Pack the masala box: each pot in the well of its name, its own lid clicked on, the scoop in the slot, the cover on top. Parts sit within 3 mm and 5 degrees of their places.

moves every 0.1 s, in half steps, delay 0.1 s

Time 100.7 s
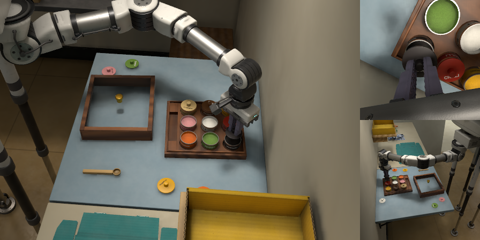C550 R545741441500600500431500573013e475677498

R503534501
R500536500
R499538498
R500536500
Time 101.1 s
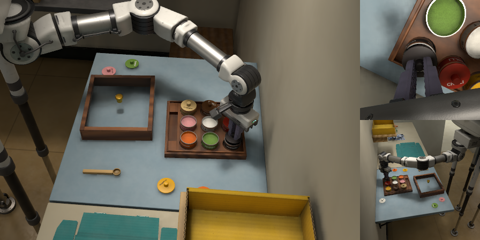C550 R546747442500600500431500573013e475680498

R500530500
hold
hold
R500508500
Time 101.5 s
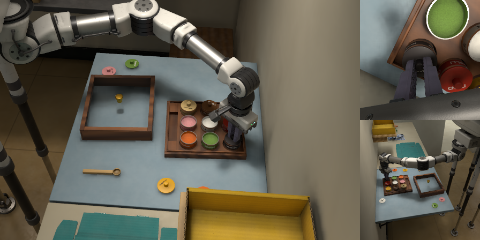C550 R545749442501600500431500573013e475681497

R500490500
R500486500
R500486500
hold
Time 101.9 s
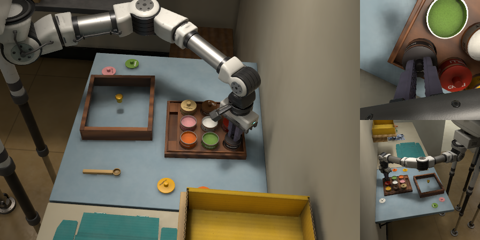C550 R545748441500600500431500573013e475680498

hold
R500508500
R500514500
hold
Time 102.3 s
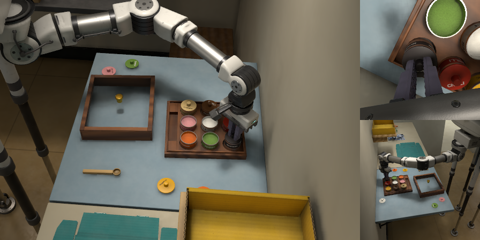C550 R545747441500600500431500573013e475680498

R500504500
hold
hold
R500500500500500500524
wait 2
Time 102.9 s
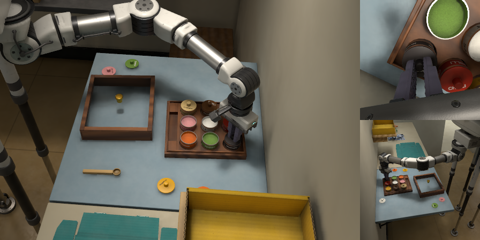C550 R545749441500600500431500573013e475680498

hold
hold
hold
R499490498
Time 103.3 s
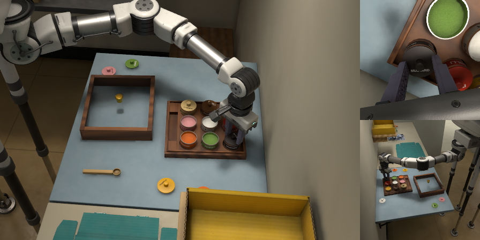C550 R545749441500600500431500573037e475680498

R498470496
R488462477
R472468447
R461482423
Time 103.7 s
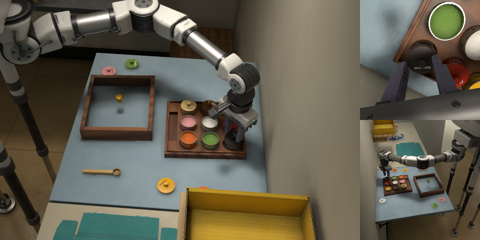C550 R544743438500600500431500573037e475678497

R457492414
R455500415
R455502415
R455506415
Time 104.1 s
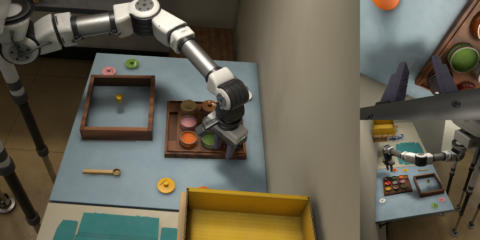C550 R534741420500600500431500573037e477676491

R455514415
R459530422
R465546432
R474550452
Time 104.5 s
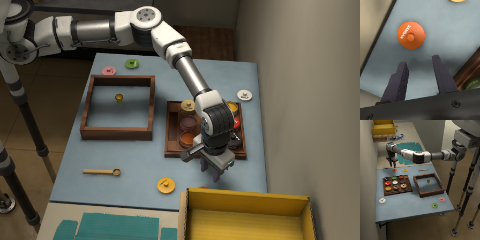C550 R525746402500600500431500573037e479677480

R487546475
R496530491
R499514498
hold
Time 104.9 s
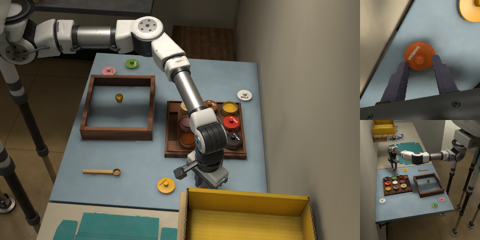C550 R522754397500600500431500573037e479682475

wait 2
R501508502
R501518502
R501524502
R500522500
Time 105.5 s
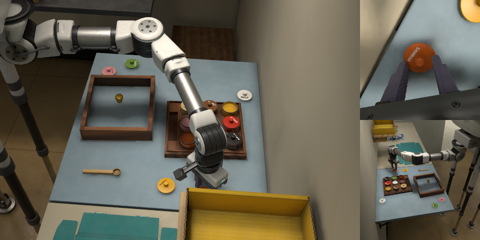C550 R523756397500600500431500573037e479683476

R500514500
hold
hold
R500500500501500502470
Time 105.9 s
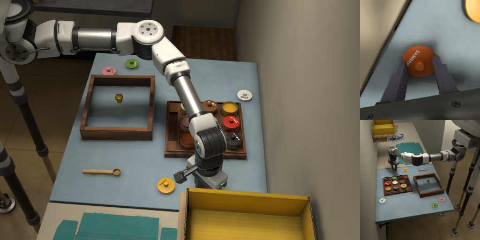C550 R523759397500600500431500573037e479685475

hold
hold
hold
hold
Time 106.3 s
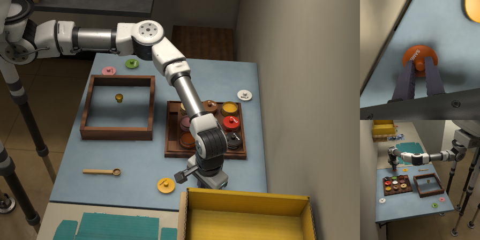C550 R523759397500600500431499573013e479685475

hold
R500496500
R499476503
R497450508
R493430527
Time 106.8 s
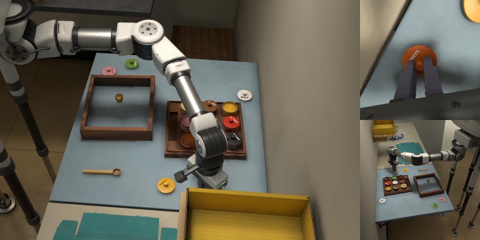C550 R523757398500600500431499573013e479684475

R487422550
R483436574
R476458589
R474478599
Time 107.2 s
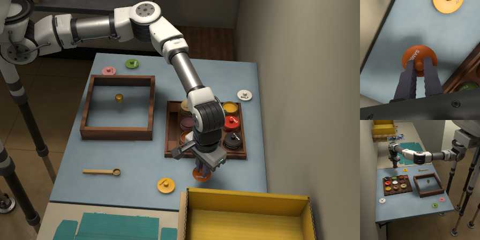C550 R520742408500600500431500573013e477675487

R473492602
R473500602
R473504596
R479506575
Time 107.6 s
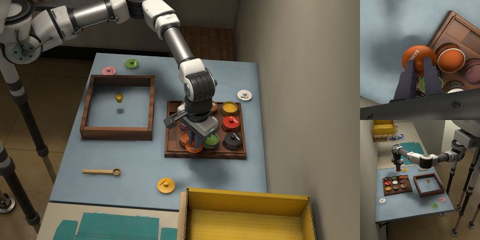C550 R514740429500600500431500573013e470671508

R488508551
R494506525
hold
R500500500
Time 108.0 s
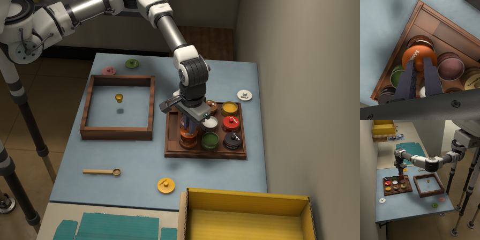C550 R511741441500600500431499573013e465671518

hold
R501502502
R503512503
R504524505
R503532503
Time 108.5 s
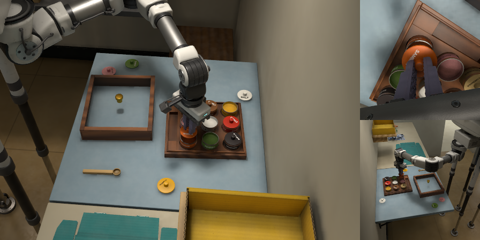C550 R511742442500600501431499573013e465671518

R500536500
R500538500
R499534498
R500528500
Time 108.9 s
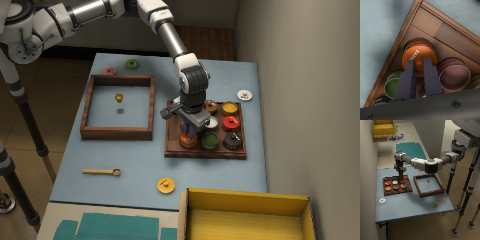C550 R512749442500600501431499573013e466675518

hold
hold
R500506500
R500488500
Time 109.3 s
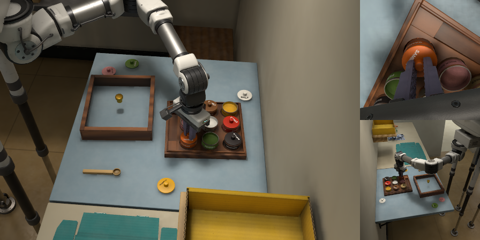C550 R512749442500600500431500573013e466675518

R500484500
hold
hold
hold
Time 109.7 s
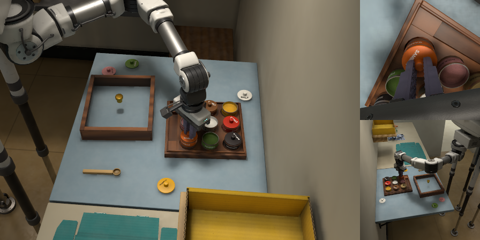C550 R512747442500600501431499573013e465674518

R500508500
R500512500
R500510500
hold
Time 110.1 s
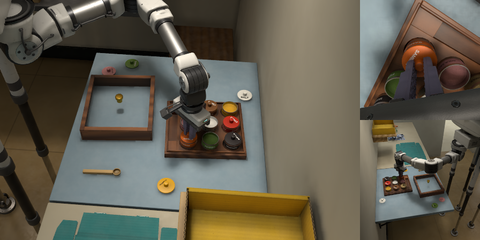C550 R512748442500600501431499573013e466675518

hold
hold
R500500500500500500524
hold
hold
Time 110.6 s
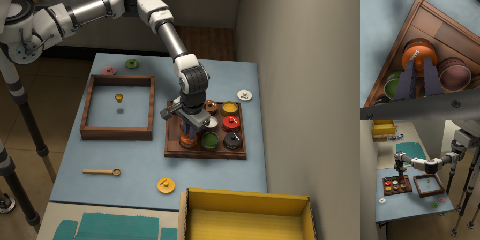C550 R512749442500600501431499573013e466675518

hold
hold
hold
R498490496
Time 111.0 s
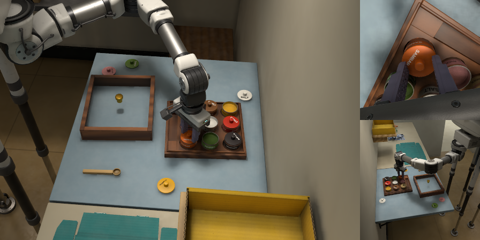C550 R512749442500600501431499573037e466675518

R496470491
R487462471497498499500
R475468439
R466482419500500500500
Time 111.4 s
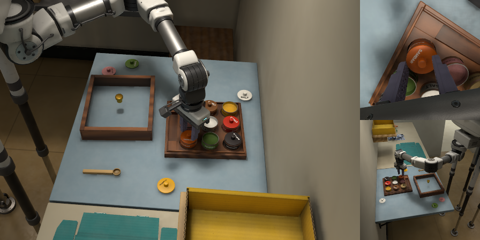C550 R510744439500600500431500572037e466672517

R462492410
R461502408
R462510410
R465526417
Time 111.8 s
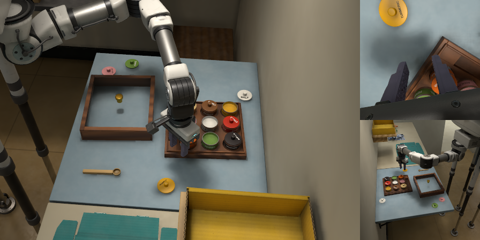C550 R502742420500600500431500572037e472671505

R470546428
R477554449
R488548473
R496532491500500500500
